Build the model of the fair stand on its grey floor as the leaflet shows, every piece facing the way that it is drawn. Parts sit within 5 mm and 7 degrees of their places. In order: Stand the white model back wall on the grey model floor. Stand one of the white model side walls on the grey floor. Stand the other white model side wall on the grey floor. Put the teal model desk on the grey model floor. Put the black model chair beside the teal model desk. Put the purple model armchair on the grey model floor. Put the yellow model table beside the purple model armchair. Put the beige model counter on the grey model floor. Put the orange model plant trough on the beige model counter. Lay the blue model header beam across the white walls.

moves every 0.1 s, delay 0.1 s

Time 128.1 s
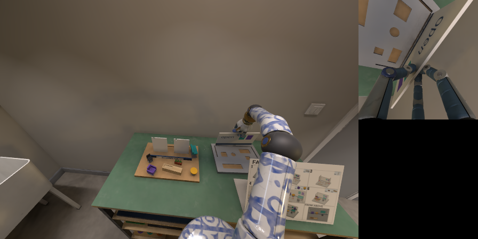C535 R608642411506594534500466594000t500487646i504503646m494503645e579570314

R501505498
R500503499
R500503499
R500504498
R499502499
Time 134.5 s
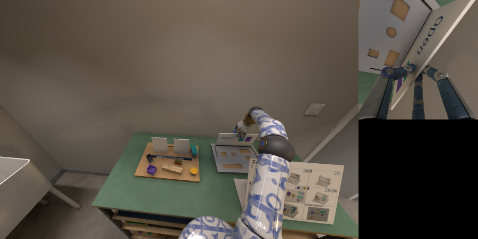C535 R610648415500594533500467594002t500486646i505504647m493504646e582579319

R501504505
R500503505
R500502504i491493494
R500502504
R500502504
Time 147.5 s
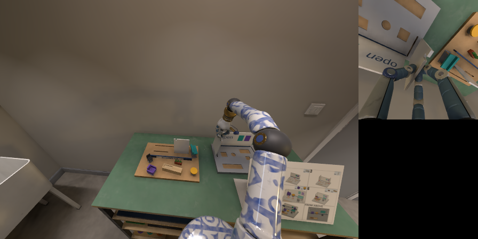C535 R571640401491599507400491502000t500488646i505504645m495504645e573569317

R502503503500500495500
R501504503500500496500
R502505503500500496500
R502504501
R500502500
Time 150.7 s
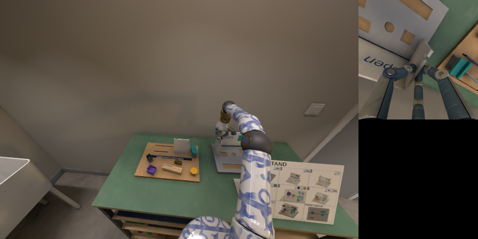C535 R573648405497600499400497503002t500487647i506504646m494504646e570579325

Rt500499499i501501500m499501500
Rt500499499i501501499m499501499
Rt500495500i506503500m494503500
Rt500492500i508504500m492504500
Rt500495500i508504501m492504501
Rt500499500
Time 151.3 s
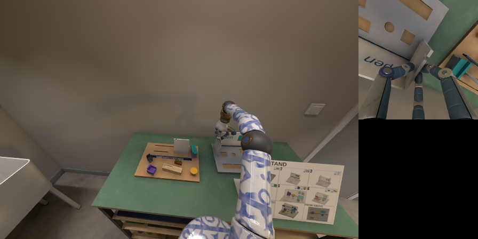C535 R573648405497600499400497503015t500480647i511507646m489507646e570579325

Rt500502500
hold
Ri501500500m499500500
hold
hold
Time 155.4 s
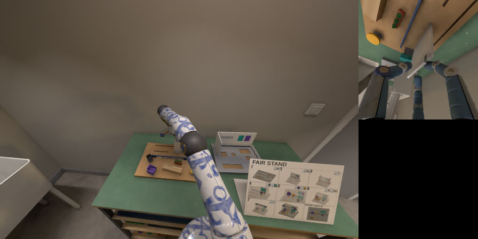C535 R505647401541591506506491599031t500476646i521512647m479512646e515582326

R500507500
hold
hold
R500500500
hold
Rt500503500i498499500m502499500
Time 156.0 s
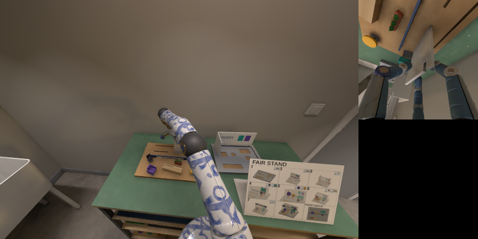C535 R505650402541591506506491599031t500476646i521512647m479512646e515582326

Rt500505500i496498500m504498500
hold
Rt500505500i496498500m504498500
Rt500505500i496497500m504498500
Rt500505500i496497500m504497500
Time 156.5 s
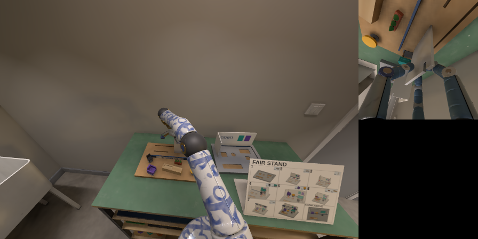C535 R505650402541591506505491599021t500482647i516510647m484510647e515582326

Rt500505500i496497500m504497500
Rt500505500i495498500m504497500
Rt500505500i495498500m504498500
Rt500499500i499500500m505497500
Ri501500499m505497499
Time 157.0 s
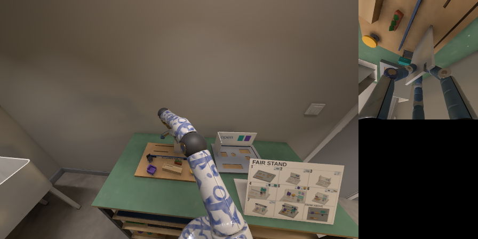C535 R505650402541591506505491599010t500488647i511507647m489507647e515582326

Rt500499499m506496499
Rm506496499
Rt500506498i495496498m505496497
Rt500516492i483490490m515490488
Rt500524486i473484480m524484478
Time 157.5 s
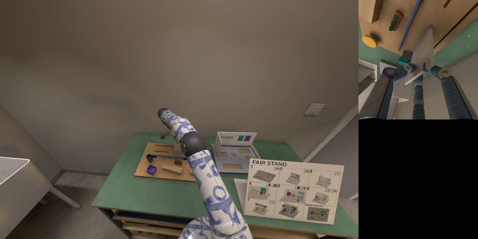C535 R505650401541591506505491599003t500487647i508505645m495505646e515582326

R500498500t500525484i474484478m526482475
R500494500
R500490500
R499485499499499501500m526483476
R497479498498498502500
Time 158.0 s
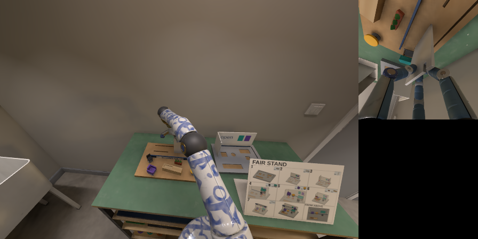C535 R505646401540591505505492600001t500489646i506505644m496505645e516581326

R492472495493494507500
R490466492488489512500
R499466488486485515500
R513469485488483514500
R531472483492482512500
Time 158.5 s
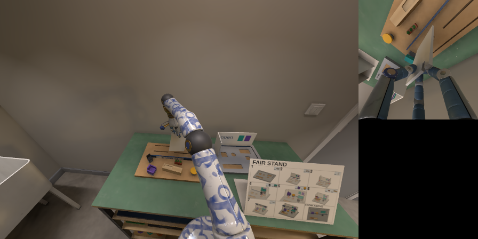C535 R504630396521598494483510598001t500489646i506505644m496505645e523577325

R545475481494481510500
R554480482497482507500
R557485484499484505500
R559489485501485504500
R560493486502485503500
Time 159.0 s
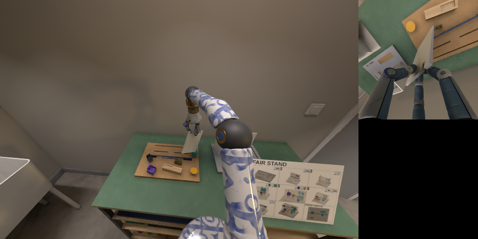C535 R533621387510599495450510586001t500489646i506505644m496505645e545556311

R559496487502486501500
R560498489502486500500
R560500490502487500500
R560503491503487500500
R559505493504487500500
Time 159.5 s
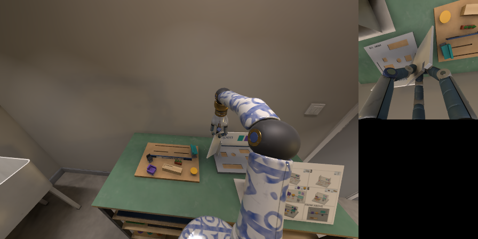C535 R566620381509600502429505571001t500489646i506505644m496505645e558549299

R560506494504487499500
R560507495504487499500
R560508497505486499500
R560509500506486498500e528507494
R559510502507486498500
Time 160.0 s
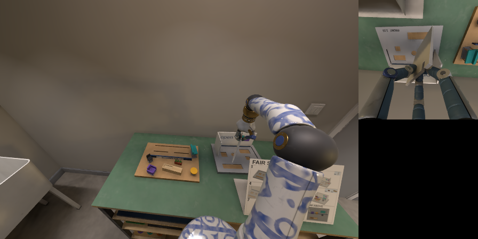C535 R599625380508599513413501550001t500489646i506505644m496505645e572550295

R559510506508485499500
R558510511509485498500
R557511516511484498500
R556511521512483498500
R551511524513484498500
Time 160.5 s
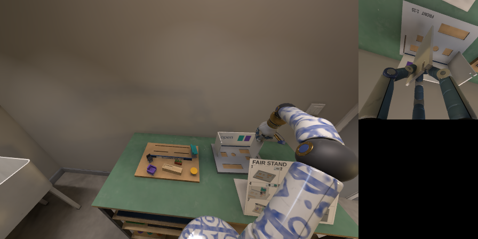C535 R631631387503595531402496521001t500489646i506505644m496505645e591563296

R544512525513486497500
R533513521511489497500
R520514516508492498500
R509513509
R502511504
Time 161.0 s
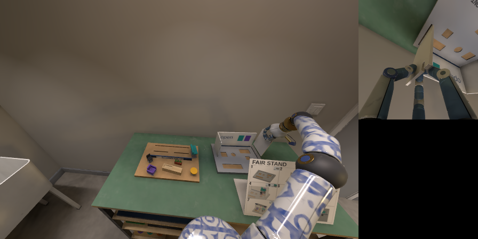C535 R646637397499589546400498502001t500489646i506505644m496505645e602578300

R499506501
R499502500501500500500
hold
hold
hold
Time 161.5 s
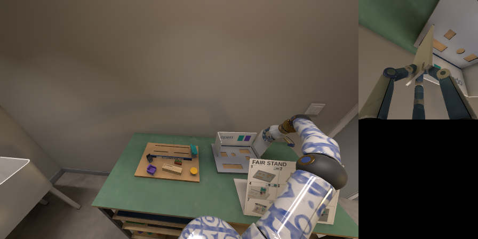C535 R647640397499588547400498502001t500489646i506505644m496505645e603580300

hold
R500500501
R500501501500501500500
R499503502500502500500
R498504503500502500500
R498506504500502500500
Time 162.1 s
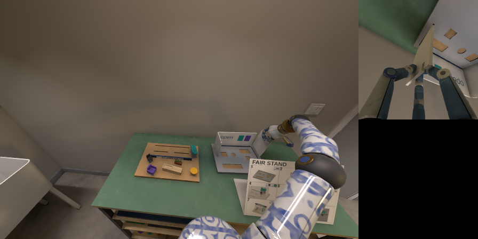C535 R646641399500588547400498504001t500489646i506505644m496505645e603580301

R499508504500502500500
R499507502
R499506501
R500504501
R500502500
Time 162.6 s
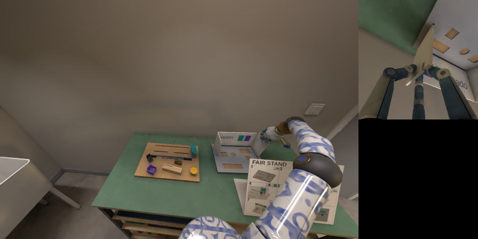C535 R646645400500588547400498506001t500489646i506505644m496505645e603581302

hold
hold
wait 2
R500500500500501500500
R500501501
R500502501
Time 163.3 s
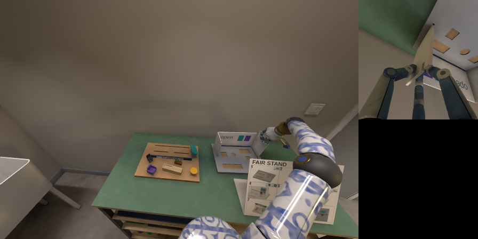C535 R646645400501588547400498506001t500489646i506505644m496505645e603581302

R500502500
R500503499
R500503499
R500503499
R499502499499500500500
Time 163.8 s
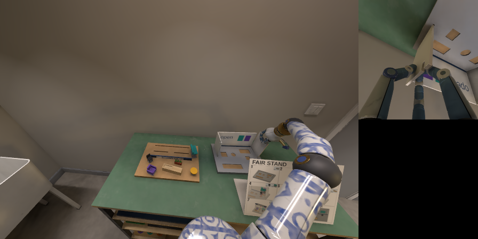C535 R646647400501588547400498506001t500489646i506505644m496505645e603582302

R499502500498500500500
R500502502497500500500
R500503504496500500500
R500504505495500499500
R499504505496500499500
